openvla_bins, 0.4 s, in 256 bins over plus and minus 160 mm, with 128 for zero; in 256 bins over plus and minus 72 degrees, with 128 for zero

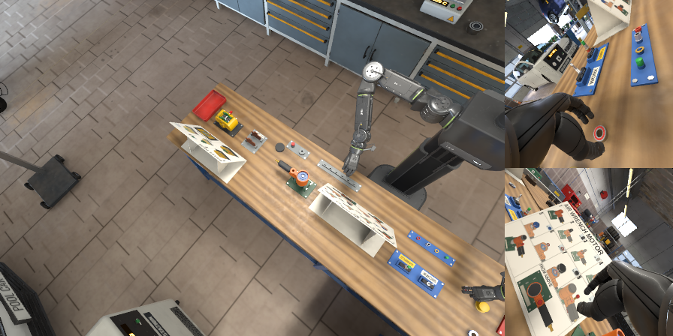R 491 26 1366, -11 58 81, -31 75 -58, 6, tips 12 26 105, 13 53 105, 5 36 62, -9 34 56, -18 33 50. L 1047 583 1281, 11 35 93, 99 -12 -8, 38, tips 13 -14 104, 20 -65 105, 5 -64 105, -8 -33 55, -18 -32 50. Base. Camera 1548, -12 -35 -93

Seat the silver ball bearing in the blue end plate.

128 128 128 128 128 128 20 128 128 128 128 128 128 128 128 128 128 128 128 128 128 128 130 133 142 128 128 128 121 128 128 128 128 128 128 128 128 128 128 128 128 128 128 128 128 128 128
